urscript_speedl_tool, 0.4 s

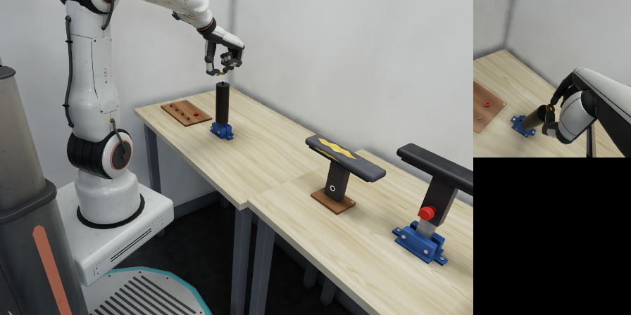R -32 445 1264, 3 100 3, 75 -4 66, 8, tips 25 44 155, 26 83 157, 9 62 97, -14 58 87, -30 57 79. Base. Camera 1424, 2 53 85, 100 -4 0

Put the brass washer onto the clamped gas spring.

speedl(in_tool([-0.011, 0.004, 0.005, 0.00, 0.00, 0.00]), a=5)
rq_move(255)
set_thumb([0.000, 0.000, 0.000])
set_index([0.000, 0.000, 0.000])
set_middle([0.000, 0.000, 0.000])
set_ring([0.000, 0.000, 0.000])
set_little([0.000, 0.000, 0.000])
set_base([0.000, 0.000, 0.000])
